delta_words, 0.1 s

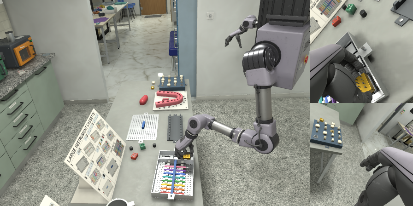R 572 614 1880, 0 100 0, -78 0 62, 96, tips 15 -12 123, 26 105 124, 5 106 125, -16 106 122, -40 102 103. L 101 917 994, 22 96 -14, 96 -24 -13, 35, tips 15 -22 124, 23 -72 125, 5 -71 126, -12 -42 56, -28 -40 52. Base. Camera 946, -4 50 87, 100 8 0

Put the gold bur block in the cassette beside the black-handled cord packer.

R right 0 tipaway 0t500500500i500500500 L down 3 tipaway 0 close 15t501492499i500503500m500505499r500500500l500500500 B500500500
